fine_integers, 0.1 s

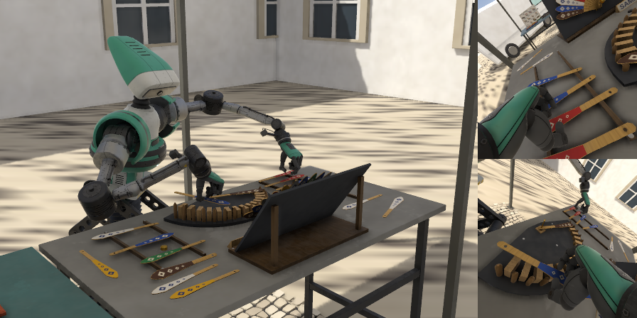R 358 -224 92, -13 6 -99, 39 92 0, 9, tips 18 30 106, 18 63 108, 6 43 69, -10 41 61, -21 40 55. L 606 274 37, -8 -11 -99, -76 65 -1, 17, tips 17 -25 106, 17 -70 107, 6 -43 74, -10 -40 66, -22 -39 59. Base. Camera 777 -1953 757, -16 95 -28, 99 17 -1
35836,-22421,9176,-6036,-29351,-492,853,1776,2976,10641,1826,6314,10821,612,4343,6880,-1002,4146,6086,-2146,3995,5541,60608,27429,3665,12713,-27436,998,1674,1690,-2466,10615,1729,-6956,10747,607,-4324,7406,-1013,-3991,6578,-2161,-3917,5912,0,0,0

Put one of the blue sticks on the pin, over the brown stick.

37187,-18332,9041,-4348,-29696,-641,513,1742,3117,10527,1873,5978,10678,610,4344,6871,-1011,4162,6064,-2108,3994,5537,60586,27428,3694,12715,-27431,1012,1706,1687,-2469,10612,1727,-6961,10742,609,-4333,7364,-968,-3991,6546,-2122,-3900,5835,-3,0,-3
